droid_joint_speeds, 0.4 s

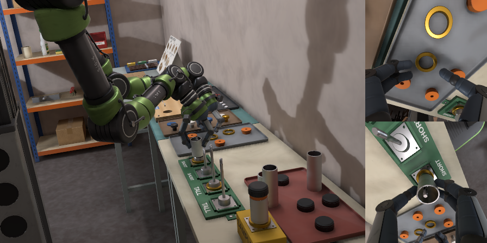R joints -48 15 86 -39 -93 -103, 460 95 919, -2 1 -100, -83 55 2, 30, tips 0 -23 144, 12 24 146, -12 25 146. L joints 16 18 74 43 -89 94, 583 283 875, 1 -5 -100, 34 -94 5, 47, tips 0 33 130, 12 -32 131, -12 -32 130. Torso joints 729. Base. Camera 68 -1099 1439, 27 91 -33, 94 -31 -10

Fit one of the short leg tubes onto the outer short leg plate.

[0.00, -0.01, 0.01, 0.00, 0.00, 0.00, 0.88, 0.000, 0.000, 0.000, 0.000, 0.000, 0.000, 0.000, 0.000, 0.000, -0.01, 0.00, -0.01, 0.00, 0.01, 0.00, 0.62, 0.000, 0.000, 0.000, 0.000, 0.000, 0.000, 0.000, 0.000, 0.000, 0.000, 0.000, 0.000, 0.000]
